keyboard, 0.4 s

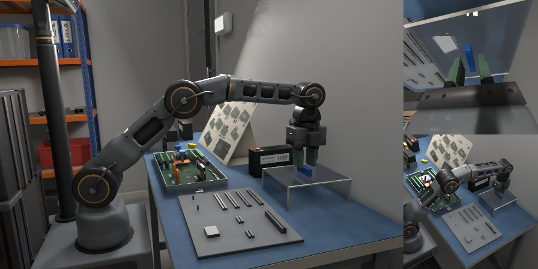R 285 260 797, 0 100 0, 97 0 23, 30. Base. Camera 362, -1 21 98, 100 3 0

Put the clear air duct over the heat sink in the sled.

> d1 f16 e1
